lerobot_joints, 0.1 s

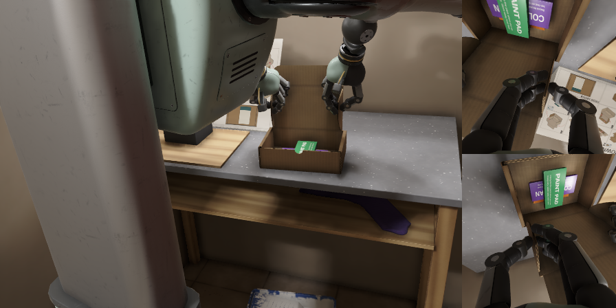R joints 78 22 -90 77 -59 -10 38, 646 -15 157, 24 32 -92, -25 93 26, 0, tips 0 -18 143, 23 -3 145, 0 -2 145, -23 12 144. L joints 87 34 -114 109 -52 -49 87, 603 144 154, 64 2 -77, -28 94 -21, 0, tips 0 23 144, 23 6 144, 0 6 144, -23 -12 145. Torso joints 838. Base. Camera -403 -446 594, 71 54 -45, 56 -82 -9
{"right_j1.pos": 77.8, "right_j2.pos": 21.8, "right_j3.pos": -90.0, "right_j4.pos": 77.3, "right_j5.pos": -59.2, "right_j6.pos": -10.0, "right_j7.pos": 37.7, "right_grip.pos": 0, "right_thumb_x.pos": 0.0, "right_thumb_y.pos": -18.0, "right_thumb_z.pos": 143.4, "right_index_x.pos": 23.0, "right_index_y.pos": -3.0, "right_index_z.pos": 144.7, "right_middle_x.pos": 0.0, "right_middle_y.pos": -1.9, "right_middle_z.pos": 145.3, "right_ring_x.pos": -23.0, "right_ring_y.pos": 11.7, "right_ring_z.pos": 144.0, "left_j1.pos": 86.9, "left_j2.pos": 33.8, "left_j3.pos": -113.6, "left_j4.pos": 109.0, "left_j5.pos": -52.3, "left_j6.pos": -49.0, "left_j7.pos": 87.1, "left_grip.pos": 0, "left_thumb_x.pos": 0.0, "left_thumb_y.pos": 23.1, "left_thumb_z.pos": 143.6, "left_index_x.pos": 23.0, "left_index_y.pos": 6.2, "left_index_z.pos": 143.6, "left_middle_x.pos": 0.0, "left_middle_y.pos": 5.9, "left_middle_z.pos": 143.7, "left_ring_x.pos": -23.0, "left_ring_y.pos": -12.1, "left_ring_z.pos": 144.6, "t1.pos": 838.1, "forward.pos": 0.0, "left.pos": 0.0, "turn_left.pos": 0.0}

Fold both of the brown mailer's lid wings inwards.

{"right_j1.pos": 77.1, "right_j2.pos": 22.7, "right_j3.pos": -89.9, "right_j4.pos": 79.1, "right_j5.pos": -57.9, "right_j6.pos": -11.5, "right_j7.pos": 38.3, "right_grip.pos": 0, "right_thumb_x.pos": 0.0, "right_thumb_y.pos": -7.0, "right_thumb_z.pos": 139.3, "right_index_x.pos": 23.0, "right_index_y.pos": -7.4, "right_index_z.pos": 142.6, "right_middle_x.pos": 0.0, "right_middle_y.pos": -8.5, "right_middle_z.pos": 141.7, "right_ring_x.pos": -23.0, "right_ring_y.pos": 12.2, "right_ring_z.pos": 143.9, "left_j1.pos": 86.5, "left_j2.pos": 33.6, "left_j3.pos": -113.9, "left_j4.pos": 109.2, "left_j5.pos": -51.7, "left_j6.pos": -50.5, "left_j7.pos": 87.1, "left_grip.pos": 0, "left_thumb_x.pos": 0.0, "left_thumb_y.pos": 13.7, "left_thumb_z.pos": 140.6, "left_index_x.pos": 23.0, "left_index_y.pos": 8.4, "left_index_z.pos": 142.4, "left_middle_x.pos": 0.0, "left_middle_y.pos": 8.6, "left_middle_z.pos": 142.5, "left_ring_x.pos": -23.0, "left_ring_y.pos": -11.4, "left_ring_z.pos": 144.0, "t1.pos": 838.1, "forward.pos": 0.0, "left.pos": 0.0, "turn_left.pos": 0.0}
